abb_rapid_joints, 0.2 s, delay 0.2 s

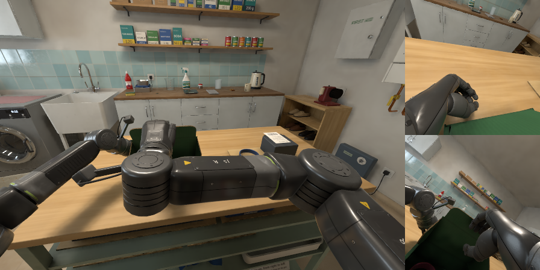R joints 106 6 -81 105 13 -95 82, 572 94 212, 73 6 -68, 68 7 73, 37, tips 15 20 124, 21 73 125, 4 73 125, -12 73 122, -27 78 110. L joints 91 32 -68 58 91 -53 51, 734 145 55, -1 -76 -65, -96 -18 23, 1, tips 15 -39 124, 21 -55 126, 4 -55 125, -13 -55 122, -28 -59 109. Torso joints 171. Base. Head -4 16. Camera 185 -5 431, 89 -7 -45, -7 -100 1
T_ROB_R: MoveAbsJ [106.4,6.2,-81.1,104.9,13.4,-95.3,82.4], vmax, fine, tool0;
T_ROB_R: g_MoveTo 37.4;
T_ROB_R: Set_thumb [15.4,20.1,124.2];
T_ROB_R: Set_index [21.2,72.6,125.3];
T_ROB_R: Set_middle [3.8,72.5,125.1];
T_ROB_R: Set_ring [-12.1,73.2,121.6];
T_ROB_R: Set_little [-27.2,77.9,109.5];
T_ROB_L: MoveAbsJ [91.0,32.2,-68.0,58.1,91.3,-53.5,51.0], vmax, fine, tool0;
T_ROB_L: g_MoveTo 1.1;
T_ROB_L: Set_thumb [15.1,-38.8,124.0];
T_ROB_L: Set_index [21.1,-55.2,125.6];
T_ROB_L: Set_middle [3.6,-54.8,125.2];
T_ROB_L: Set_ring [-13.0,-55.1,121.7];
T_ROB_L: Set_little [-27.6,-58.9,108.9];
Set_torso [170.6];
Set_base [0.0,0.0,0.0];
Set_head [-3.9,16.0];

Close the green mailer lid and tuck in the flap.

T_ROB_R: MoveAbsJ [106.3,6.3,-81.1,105.1,13.2,-95.3,82.5], vmax, fine, tool0;
T_ROB_R: g_MoveTo 24.4;
T_ROB_R: Set_thumb [15.4,25.4,124.2];
T_ROB_R: Set_index [21.2,64.2,125.3];
T_ROB_R: Set_middle [3.9,64.2,125.1];
T_ROB_R: Set_ring [-12.1,64.8,121.6];
T_ROB_R: Set_little [-27.2,73.6,109.5];
T_ROB_L: MoveAbsJ [89.1,28.6,-66.2,56.7,92.7,-52.1,46.3], vmax, fine, tool0;
T_ROB_L: g_MoveTo 0.0;
T_ROB_L: Set_thumb [15.1,-44.4,123.1];
T_ROB_L: Set_index [21.2,-48.6,125.1];
T_ROB_L: Set_middle [3.6,-51.2,125.1];
T_ROB_L: Set_ring [-12.0,-51.1,121.7];
T_ROB_L: Set_little [-27.6,-53.4,108.9];
